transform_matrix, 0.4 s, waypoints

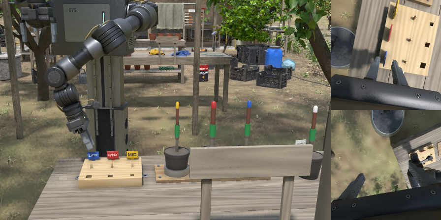R 370 -116 487, 0 0 -100, 0 100 0, 110. L 486 109 100, -5 37 -93, 98 19 2, 30. Base. Camera 1736 555 588, -96 -12 -26, -13 99 0
right matrix: -1.000 0.001 0.000 0.370 0.001 1.000 0.000 -0.116 0.000 0.000 -1.000 0.487; gripper: 0.110
left matrix: -0.186 0.981 -0.052 0.486 0.910 0.192 0.367 0.109 0.370 0.021 -0.929 0.100; gripper: 0.030
base: 0.000 0.000 0.000

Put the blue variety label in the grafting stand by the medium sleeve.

left matrix: -0.193 0.980 -0.056 0.487 0.908 0.200 0.368 0.106 0.372 0.020 -0.928 0.055
